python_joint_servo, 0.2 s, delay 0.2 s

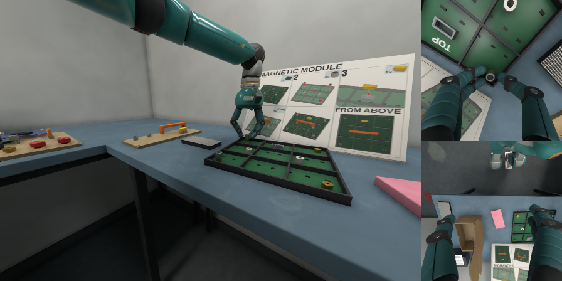R joints 144 77 -63 129 137 -101 2, 290 -150 1085, 0 0 -100, 0 100 0, 126, tips 0 -75 146, 12 74 147, -12 74 147. L joints 121 54 -98 68 -72 77 160, 638 201 834, 0 0 -100, -55 83 0, 19, tips 0 19 146, 12 -18 147, -12 -17 146. Torso joints 372. Base. Head 33 16. Camera 172 50 942, 81 52 -27, 54 -84 0
right.servo_j([2.513, 1.341, -1.094, 2.250, 2.385, -1.765, 0.041])
right.gripper.move(0.126)
right.move_thumb(0.000, -0.075, 0.146)
right.move_index(0.012, 0.074, 0.147)
right.move_middle(-0.012, 0.074, 0.147)
left.servo_j([2.115, 0.934, -1.717, 1.178, -1.265, 1.341, 2.797])
left.gripper.move(0.019)
left.move_thumb(0.000, 0.019, 0.146)
left.move_index(0.012, -0.018, 0.147)
left.move_middle(-0.012, -0.017, 0.146)
torso.move(0.372)
base.move(0.000, 0.000, 0.000)
head.move(0.569, 0.273)

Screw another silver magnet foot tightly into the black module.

left.servo_j([2.115, 0.934, -1.716, 1.178, -1.265, 1.341, 2.795])
left.gripper.move(0.000)
left.move_thumb(0.000, 0.005, 0.142)
left.move_index(0.012, -0.005, 0.144)
left.move_middle(-0.012, -0.008, 0.144)
head.move(0.566, 0.272)
